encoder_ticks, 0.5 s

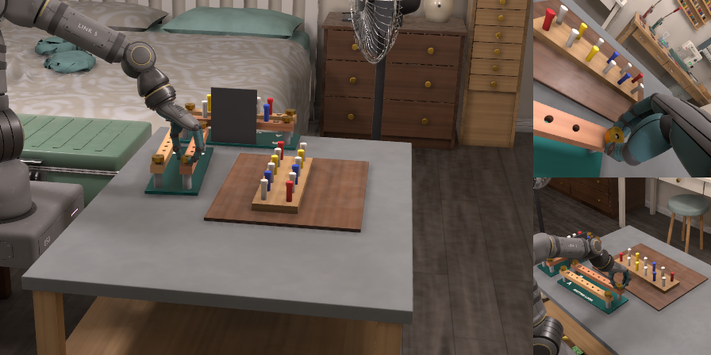R joints 42 -14 60 125 -18 34 52, 431 94 79, -1 0 -100, 94 -33 -1, 18, tips 13 24 104, 17 56 105, 4 54 105. Torso joints 364. Base. Camera 834 -1588 662, -13 93 -34, 99 15 2
2531,1886,2735,3475,1840,2437,2645,18,13,24,104,17,56,105,4,54,105,364,0,0,2048

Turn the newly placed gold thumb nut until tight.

3035,1733,3228,3262,1922,2786,3101,3,16,39,99,17,46,103,4,50,103,364,0,0,2048
